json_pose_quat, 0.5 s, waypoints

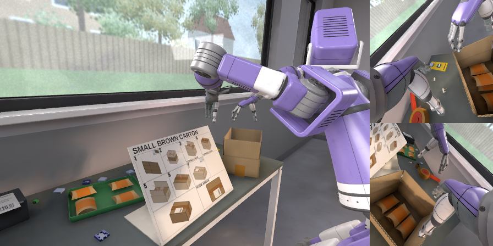R 504 -60 251, 0 0 -100, 58 81 0, 96, tips 15 -12 123, 21 106 124, 4 106 126, -13 107 121. L 549 135 267, 0 0 -100, -83 56 0, 96, tips 15 13 123, 21 -106 124, 4 -107 125, -13 -107 122. Base. Camera -257 834 477, 82 -53 -22, -54 -84 2
{"right": {"position": [0.504, -0.060, 0.251], "rotation": [0.002, -0.305, -0.952, -0.001], "gripper": 0.096, "thumb": [0.015, -0.012, 0.123], "index": [0.021, 0.106, 0.124], "middle": [0.004, 0.106, 0.126], "ring": [-0.013, 0.107, 0.121]}, "left": {"position": [0.549, 0.135, 0.267], "rotation": [0.001, -0.468, 0.884, 0.001], "gripper": 0.096, "thumb": [0.015, 0.013, 0.123], "index": [0.021, -0.106, 0.124], "middle": [0.004, -0.107, 0.125], "ring": [-0.013, -0.107, 0.122]}, "base": [0.000, 0.000, 0.000]}

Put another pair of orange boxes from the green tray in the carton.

{"right": {"position": [0.504, -0.059, 0.251], "rotation": [0.002, -0.305, -0.952, 0.000], "index": [0.021, 0.105, 0.124], "middle": [0.004, 0.106, 0.125], "ring": [-0.013, 0.106, 0.121]}, "left": {"position": [0.549, 0.136, 0.267], "rotation": [0.000, -0.468, 0.884, 0.001]}, "base": [0.009, 0.031, 0.025]}
